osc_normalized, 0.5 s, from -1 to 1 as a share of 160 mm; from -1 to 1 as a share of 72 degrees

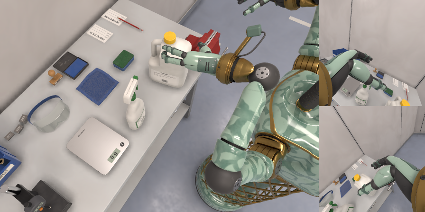R 335 -153 463, 66 58 -47, 50 -81 -29, 75, tips 13 -3 105, 18 84 106, 3 86 106. L 385 116 514, 70 -53 -48, -65 -75 -12, 79, tips 13 5 105, 18 -85 105, 3 -87 105. Camera 218 461 969, 26 -36 -90, -83 -55 -2

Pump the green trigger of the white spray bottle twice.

[0.282, 0.427, -0.338, -0.022, -0.058, 0.093, -0.96, -0.006, -0.141, -0.016, 0.006, 0.079, -0.017, 0.000, 0.040, -0.006, 0.192, 0.299, -0.578, -0.005, 0.024, -0.113, -1.00, 0.001, 0.091, -0.023, 0.000, -0.056, -0.011, 0.000, -0.027, -0.006]
